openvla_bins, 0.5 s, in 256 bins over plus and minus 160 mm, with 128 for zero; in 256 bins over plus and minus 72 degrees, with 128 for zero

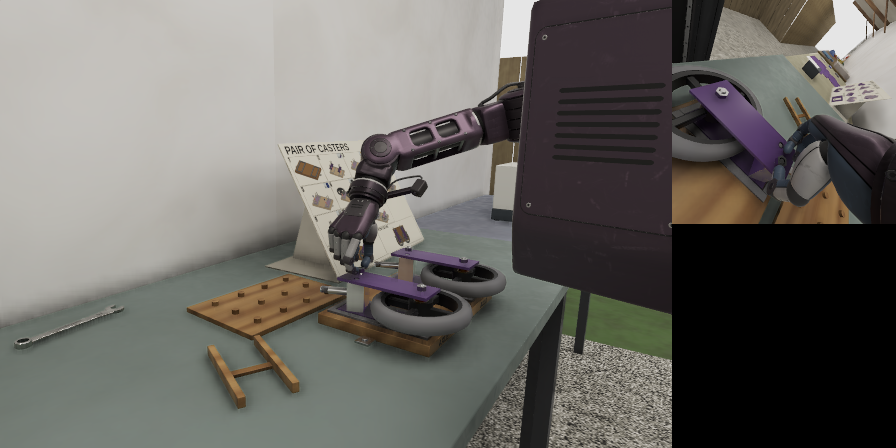R 37 77 745, 0 98 21, -49 18 -85, 10, tips 15 23 90, 14 56 92, 5 36 62, -8 33 56, -18 32 50. Base. Camera 307, 1 -98 -21

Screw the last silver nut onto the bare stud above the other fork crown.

128 129 126 128 44 109 33 128 128 128 128 128 128 128 128 128 128 128 128 128 128 128 128 128 128
